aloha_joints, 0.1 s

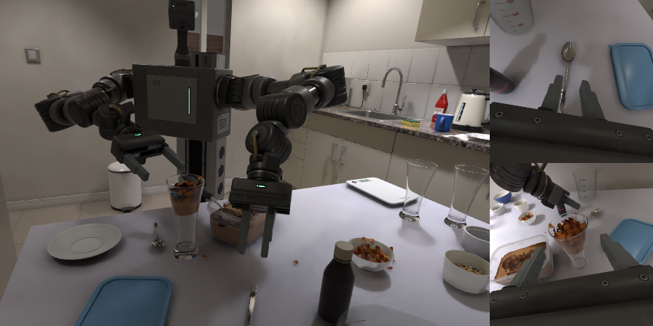R joints 77 -4 -75 76 -32 -13 -102, 583 268 187, 28 88 -37, 95 -31 0, 88. L joints 108 59 -120 88 -42 -16 -57, 682 516 113, 66 11 -74, 14 -99 -2, 28. Torso joints 601. Camera 1111 634 404, -91 -30 -29, -33 94 6
[1.886, 1.034, -2.091, 1.529, -0.734, -0.276, -0.999, 0.26, 1.347, -0.068, -1.310, 1.333, -0.555, -0.233, -1.785, 0.80, 0.601]

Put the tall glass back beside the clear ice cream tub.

[1.926, 1.129, -2.120, 1.638, -0.634, -0.223, -1.222, 0.26, 1.398, -0.073, -1.280, 1.337, -0.606, -0.227, -1.737, 0.80, 0.600]
